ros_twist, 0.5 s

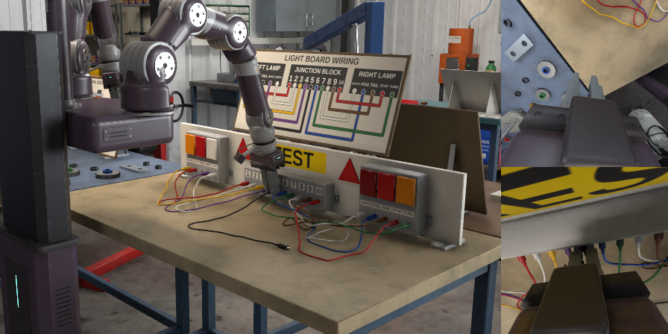R 518 -139 58, 24 0 -97, -1 -100 0, 11. L 331 375 261, 9 -11 -99, -70 -71 1, 21. Base. Camera -803 -1442 530, 67 71 -21, 73 -69 0

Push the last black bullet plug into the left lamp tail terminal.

right_twist: {linear: {x: -0.001, y: 0.000, z: -0.001}, angular: {x: 0.01, y: 0.01, z: 0.00}}
right_gripper: {position: 0.024}
left_twist: {linear: {x: 0.000, y: 0.000, z: 0.000}, angular: {x: 0.00, y: 0.00, z: 0.00}}
left_gripper: {position: 0.021}
cmd_vel: {linear: {x: -0.001, y: 0.000}, angular: {z: -0.001}}
